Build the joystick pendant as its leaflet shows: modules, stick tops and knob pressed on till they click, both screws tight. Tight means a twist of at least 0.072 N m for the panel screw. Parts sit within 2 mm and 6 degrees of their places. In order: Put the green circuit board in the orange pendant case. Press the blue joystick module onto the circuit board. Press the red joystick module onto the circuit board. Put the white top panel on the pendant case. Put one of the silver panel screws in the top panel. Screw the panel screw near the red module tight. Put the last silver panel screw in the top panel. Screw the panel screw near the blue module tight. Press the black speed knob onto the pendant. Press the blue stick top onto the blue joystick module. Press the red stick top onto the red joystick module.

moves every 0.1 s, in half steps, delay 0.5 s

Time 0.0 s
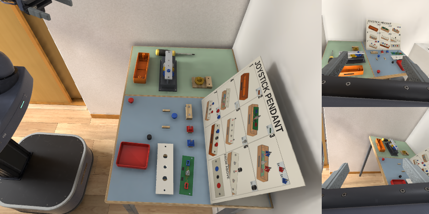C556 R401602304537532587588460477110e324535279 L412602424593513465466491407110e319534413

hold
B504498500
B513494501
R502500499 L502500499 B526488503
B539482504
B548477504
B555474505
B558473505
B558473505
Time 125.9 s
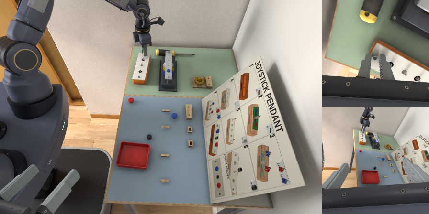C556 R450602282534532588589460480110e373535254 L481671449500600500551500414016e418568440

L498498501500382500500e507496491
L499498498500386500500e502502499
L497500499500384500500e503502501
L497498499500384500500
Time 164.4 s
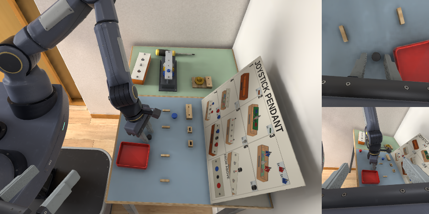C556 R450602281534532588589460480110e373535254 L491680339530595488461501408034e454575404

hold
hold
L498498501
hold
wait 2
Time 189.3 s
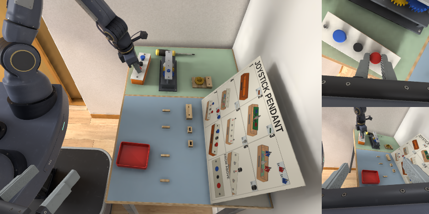C556 R450602281534532588589460480110e373535254 L476670420528595509531500405022e411554430

hold
hold
hold
hold
hold
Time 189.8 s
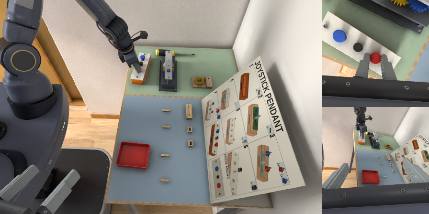C556 R450602281534532588589460480110e373535254 L476670420528596509531500405026e411554430

L497494499
L497484499
L494468502
L490456506501500497500
L479440513502500495500
L471430518503500492500
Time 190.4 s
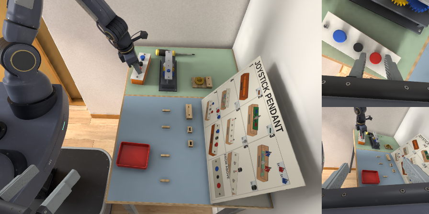C556 R450602281534532588589460480110e373535254 L476669420528596509531500405037e411554430

L466430522503500492500
L466440524503500490500
L473458519502500493500
L482474514
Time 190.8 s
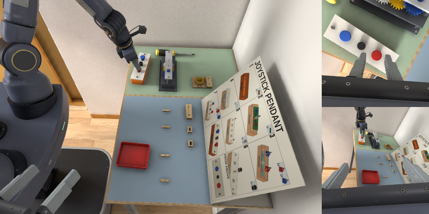C556 R450602282534532588589460480110e373535254 L475661421530595510531500405037e404549427

L491488506
L496496501500500500500
hold
hold
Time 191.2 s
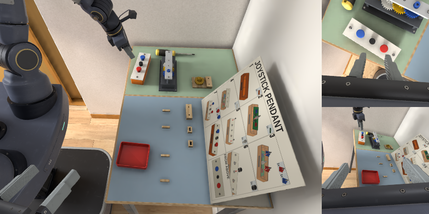C556 R450602281534532588589460480110e373535254 L468649425535593512532500405037e391541417

hold
hold
hold
hold
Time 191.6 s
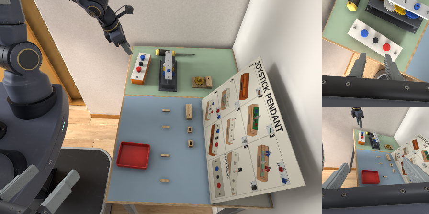C556 R450602281534532588589460480110e373535254 L467647426536593512531500405037e389540416

hold
hold
hold
hold
